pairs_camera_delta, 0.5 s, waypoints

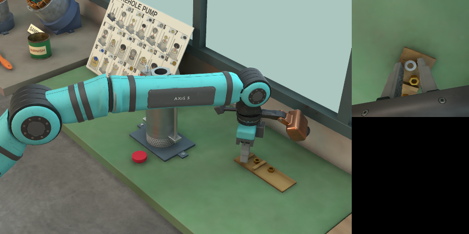R 197 107 1520, 0 82 57, 25 -55 80, 26. Camera 1779, 0 -82 -57

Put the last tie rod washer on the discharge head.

position x=+0 y=-3 z=-3 rotation rx=+0.0 ry=-0.1 rz=+0.1 grip=-14
